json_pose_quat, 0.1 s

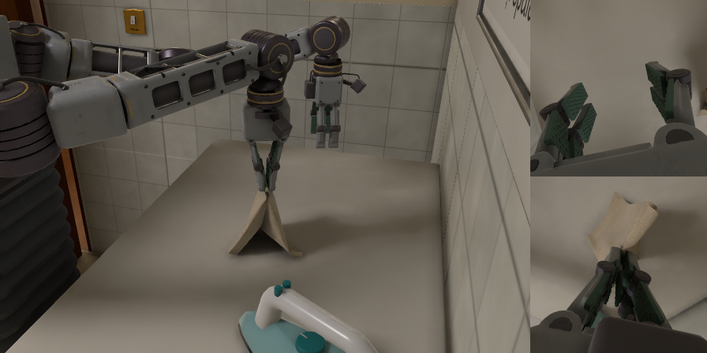R 639 155 159, 0 0 -100, 92 39 0, 6. L 698 442 138, 0 0 -100, 34 -94 -1, 76. Camera 872 -640 584, -25 85 -46, 96 28 0
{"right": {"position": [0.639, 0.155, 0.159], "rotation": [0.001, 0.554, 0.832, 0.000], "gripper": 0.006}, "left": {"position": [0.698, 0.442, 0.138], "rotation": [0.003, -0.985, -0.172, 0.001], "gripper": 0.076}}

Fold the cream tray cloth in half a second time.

{"right": {"position": [0.622, 0.147, 0.176], "rotation": [0.007, 0.554, 0.832, 0.007], "gripper": 0.005}, "left": {"position": [0.698, 0.442, 0.139], "rotation": [0.002, -0.985, -0.172, 0.000]}}
